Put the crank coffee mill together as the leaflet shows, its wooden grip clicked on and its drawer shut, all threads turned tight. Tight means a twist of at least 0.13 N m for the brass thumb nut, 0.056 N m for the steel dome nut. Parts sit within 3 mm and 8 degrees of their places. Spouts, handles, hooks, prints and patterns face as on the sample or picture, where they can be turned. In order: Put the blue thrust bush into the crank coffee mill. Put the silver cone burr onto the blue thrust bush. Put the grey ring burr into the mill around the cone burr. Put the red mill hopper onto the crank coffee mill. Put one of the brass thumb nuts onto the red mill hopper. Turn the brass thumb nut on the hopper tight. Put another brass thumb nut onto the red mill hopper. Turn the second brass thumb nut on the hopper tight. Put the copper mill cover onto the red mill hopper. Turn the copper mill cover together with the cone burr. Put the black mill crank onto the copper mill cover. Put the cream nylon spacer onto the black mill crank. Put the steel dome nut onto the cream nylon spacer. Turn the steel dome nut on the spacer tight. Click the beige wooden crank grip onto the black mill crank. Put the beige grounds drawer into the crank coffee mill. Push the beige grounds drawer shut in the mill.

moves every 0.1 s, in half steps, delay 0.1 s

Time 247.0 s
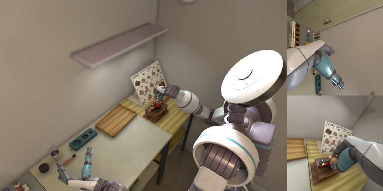C539 R535740540491599514480485597018t521538653i533576655m508576654e638759510 L430685368460489591587464534119t521514652i530370654m506370654e547773322

R462486495489500492500e378544399
R472500495493500493500e386552370
R482506497493502493500e408534391
R484506498493502493500e428514425
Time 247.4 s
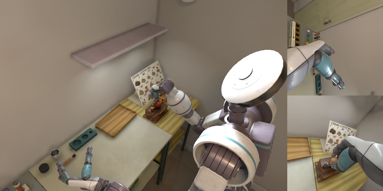C539 R529739538497600505479494598018t521538653i533576655m508576654e614767489 L430685368460489591587464534119t521514652i530370654m506370654e547773322

R486504502495502494500e444502448
R486508502495500494500e452502456
R490502500e468500470
R494502498
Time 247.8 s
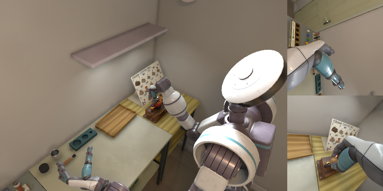C539 R526740538500600501480500598018t521538653i533576655m508576654e604767480 L430685368460489591587464534119t521514652i530370654m506370654e547773322

hold
hold
hold
hold
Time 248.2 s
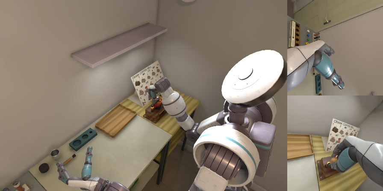C539 R526739538500600501480499598018t521538653i533576655m508576654e604767479 L430684368460489591587464534119t521514652i530370654m506370654e547773322

hold
R501504498503500500500
R505508496504502498500
R505510496506502499500
R503510495
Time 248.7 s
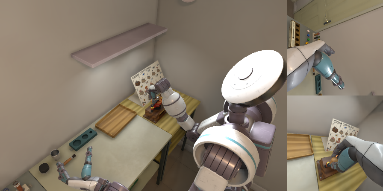C539 R527740538501600503480497598018t521538653i533576655m508576654e606768479 L430685368460489591587464534119t521514652i530370654m506370654e547773322

R501508496503500500500
hold
R499500502
hold
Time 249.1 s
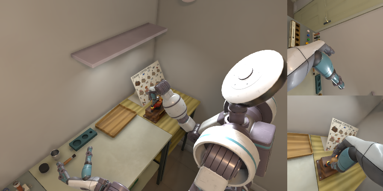C539 R527742537501600505480495598018t521538653i533576655m508576654e607769478 L430685368460489591587464534119t521514652i530370654m506370654e547773322

hold
Rt503529490i497483494m501490496
R500502500
R500506500
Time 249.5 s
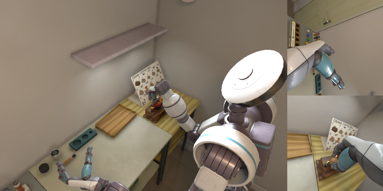C539 R527742538501600505480495598018t521538653i533576655m509576654e607769478 L430685368460489591587464534119t521514652i530370654m506370654e547773322

R500510500
R500510500t503523492i498486495m499492496
R500512500t503521494i498488496m500493498
R500500500t503523493i498486496m500492497
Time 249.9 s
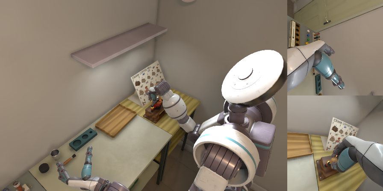C539 R527743538501600505481495598018t521538653i534576655m509576654e608769478 L430685368460489591587464534119t521514652i530370654m506370654e547773322

Rt503525492i498485495
Rm499491496
hold
Rm499490496
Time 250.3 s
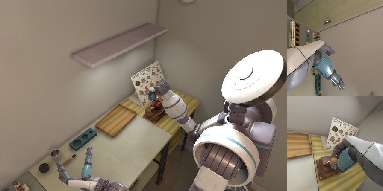C539 R527743538501600505481495598018t521538653i535576655m509577654e607769478 L430685368460489591587464534119t521514652i530370654m506370654e547773322

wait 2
R500502500
hold
Rt504526491i496485494
R500504500t505529490i496483494m500489495
R500502500
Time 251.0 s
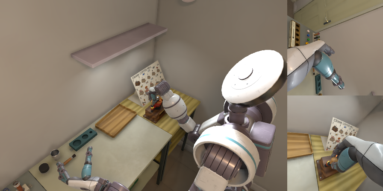C539 R527743538501600505481495598018t521538653i534576655m509576654e607769478 L430685368460489591587464534119t521514652i530370654m506370654e547773322

R499500502
hold
R502498501
R503496500
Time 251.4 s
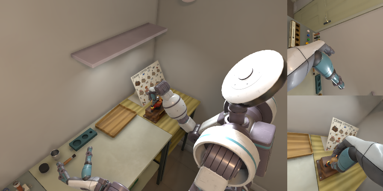C539 R527743538501600505480495598018t521538653i534576655m509576654e607769478 L430685368460489591587464534119t521514652i530370654m506370654e547773322

R503498500
R500502500
R500504500
R500504500
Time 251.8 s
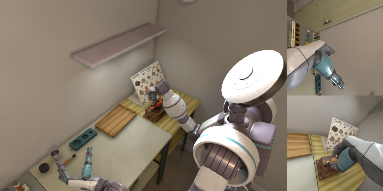C539 R527743538501600505481495598018t521538653i534576655m509576654e607769478 L430685368460489591587464534119t521514652i530370654m506370654e547773322

R500504500
hold
R498504499
R500502497
R497500498
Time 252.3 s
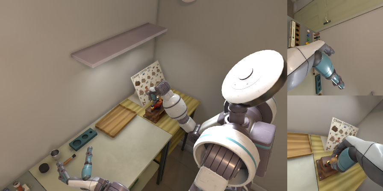C539 R527743538501600505481495598018t521538653i534576655m509576654e607769477 L430685368460489591587464534119t521514652i530370654m506370654e547773322

hold
R496500499
R497498500t505525491i497484494m500491496
Rt504520494i498487495m500493497
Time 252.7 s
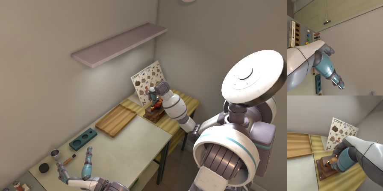C539 R526743537501600505480495598018t521538653i534576655m509576654e607769477 L430685368460489591587464534119t521514652i530370654m506370654e547773322

R499500502
R499504502
R500504500
R500504500
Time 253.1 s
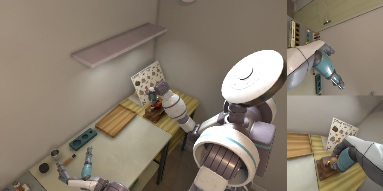C539 R526743538501600505481495598018t522538653i534576655m509577654e607769477 L430685368460489591587464534119t521514652i530370654m506370654e547773322

R500504500
hold
R500504500
R500504500
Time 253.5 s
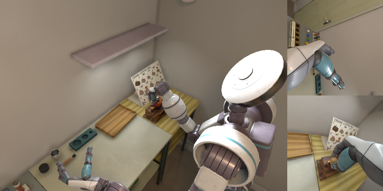C539 R526744538501600505481495598018t522538653i534576655m509577654e607769477 L430685368460489591587464534119t521514652i530370654m506370654e547773322

R500504500
R502504501
hold
R500504500
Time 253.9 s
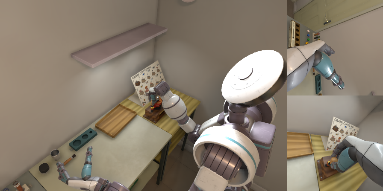C539 R526745538501600505481495598018t522538653i534576655m509577654e608770477 L430685368460489591587464534119t521514652i530370654m506370654e547773322

R499504502
hold
R500504500
hold
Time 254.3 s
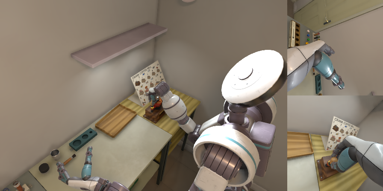C539 R526745538501600505480495598018t522538653i534576655m509577654e608770476 L430685368460489591587464534119t521514652i530370654m506370654e547773322

R500504500
R500502500
R500504500
R500504500
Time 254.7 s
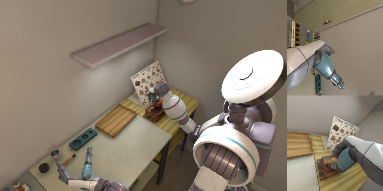C539 R526746538501600505480495598018t522538653i534576655m509577654e608770476 L430685368460489591587464534119t521514652i530370654m506370654e547773322

R500504500
R500504500t504522493i497486495
R500506500t505525492i497484495m499491497
Rt505528490i496483494m499490496
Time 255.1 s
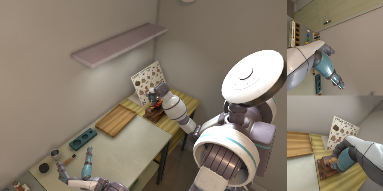C539 R526746538501600505480495598018t522538653i534576655m509576654e609770476 L430685368460489591587464534119t521514652i530370654m506370654e547773322

R500506500t505529489i496482493m499489495
hold
R502504501m500490496
hold
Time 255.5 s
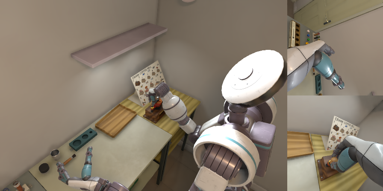C539 R526746538501600505480495598018t522538653i533576655m508576653e609770476 L430685368460489591587464534119t521514652i530370654m506370654e547773322

R500500500
hold
R499502502
hold
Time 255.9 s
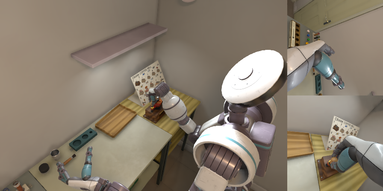C539 R526746538501600505480495598018t523538653i533576655m509576653e609770476 L430685368460489591587464534119t521514652i530370654m506370654e547773322

hold
R500504500
R503506500501500498500
R503508500
R503508500501500498500
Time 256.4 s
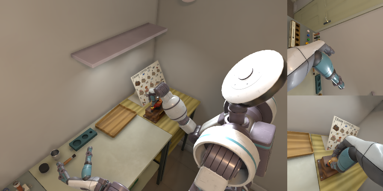C539 R526747537502600506480495598018t523538653i533576655m509576653e609771476 L430685368460489591587464534119t521514652i530370654m506370654e547773322

Rt503529490
R502508501
hold
hold
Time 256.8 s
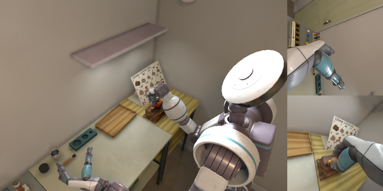C539 R526747537502600506480494598018t522538653i533576655m509576653e609771476 L430685368460489591587464534119t521514652i530370654m506370654e547773322

R500512503
R500518503
R500522503
R500526503
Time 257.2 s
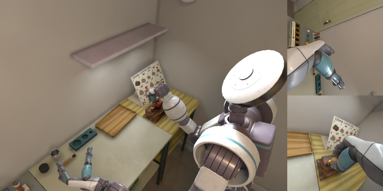C539 R526747537502600506480494598018t522538653i533576654m509576653e610771475 L430685368460489591587464534119t521514652i530370654m506370654e547773322

R502524504t502529489i498485495m499489495
hold
hold
hold
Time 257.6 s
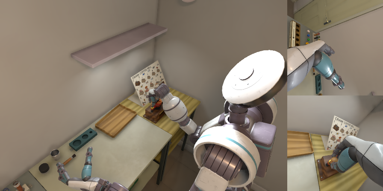C539 R526748537501600507480494598018t522538652i534576654m508575652e610771475 L430685367460489591587464534119t521514652i530370654m506370654e548773322

R502516504
R502508504
R502500504
R502492504
R500486503
